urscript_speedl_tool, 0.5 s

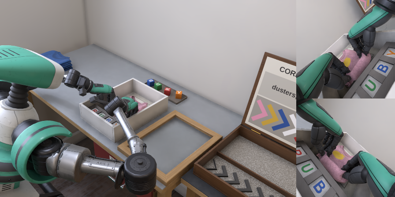R -89 833 1103, 1 96 28, 34 -27 90, 0, tips 11 43 124, 22 54 127, 4 49 126, -13 47 121, -28 49 109. L -156 832 1162, 27 96 0, -90 26 -35, 0, tips 16 -37 123, 22 -51 126, 3 -47 125, -13 -47 122, -28 -49 109. Base. Camera 873, 1 56 83, 100 -2 0

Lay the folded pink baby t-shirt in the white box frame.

speedl(in_tool([-0.001, -0.002, 0.012, 0.07, 0.00, 0.01]), a=5) # right
rq_move(255) # right
set_thumb([0.000, 0.000, 0.000]) # right
set_index([0.000, 0.000, 0.000]) # right
set_middle([0.000, 0.000, 0.000]) # right
set_ring([0.000, 0.000, 0.000]) # right
set_little([0.000, 0.000, 0.000]) # right
speedl(in_tool([-0.001, 0.001, 0.013, -0.05, 0.00, 0.00]), a=5) # left
rq_move(253) # left
set_thumb([0.000, 0.000, 0.000]) # left
set_index([0.000, 0.000, 0.000]) # left
set_middle([0.000, 0.000, 0.000]) # left
set_ring([0.000, 0.000, 0.000]) # left
set_little([0.000, 0.000, 0.000]) # left
set_base([0.000, 0.000, 0.000])
